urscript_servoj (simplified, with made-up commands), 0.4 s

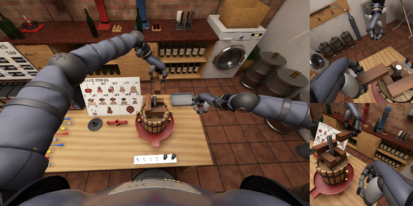R joints 77 75 -103 125 56 -30 57, 438 -199 323, -10 38 -92, 97 26 0, 0, tips 18 39 106, 20 51 107, 6 44 68, -10 41 61, -21 40 55. L joints 86 8 -96 46 127 -73 -53, 594 -14 371, -26 5 -96, -3 100 6, 25, tips 15 -26 124, 24 -66 125, 6 -66 125, -10 -43 56, -22 -42 51. Torso joints 870. Base. Head 0 55. Camera 123 -2 830, 57 0 -82, 0 -100 0
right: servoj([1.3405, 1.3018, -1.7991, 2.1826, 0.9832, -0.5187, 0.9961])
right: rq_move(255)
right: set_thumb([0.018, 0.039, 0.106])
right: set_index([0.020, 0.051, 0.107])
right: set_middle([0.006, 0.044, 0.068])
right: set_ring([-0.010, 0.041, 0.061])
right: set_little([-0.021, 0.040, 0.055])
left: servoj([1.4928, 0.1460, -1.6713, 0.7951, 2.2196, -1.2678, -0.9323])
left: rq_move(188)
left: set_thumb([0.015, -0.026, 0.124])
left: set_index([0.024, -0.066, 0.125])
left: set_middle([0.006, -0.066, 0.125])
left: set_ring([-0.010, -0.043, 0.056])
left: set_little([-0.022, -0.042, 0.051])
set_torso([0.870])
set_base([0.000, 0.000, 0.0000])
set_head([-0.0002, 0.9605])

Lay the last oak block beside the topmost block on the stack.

right: servoj([1.3381, 1.3003, -1.7998, 2.1808, 0.9788, -0.5165, 0.9987])
right: rq_move(254)
right: set_thumb([0.017, 0.041, 0.105])
right: set_index([0.019, 0.049, 0.107])
right: set_ring([-0.010, 0.042, 0.061])
left: servoj([1.4641, 0.2086, -1.7251, 1.0931, 2.1635, -1.0713, -0.7681])
left: rq_move(227)
left: set_thumb([0.015, -0.043, 0.119])
left: set_index([0.023, -0.058, 0.123])
left: set_middle([0.006, -0.057, 0.122])
left: set_ring([-0.011, -0.043, 0.055])
set_torso([0.871])
set_base([0.000, 0.000, 0.0002])
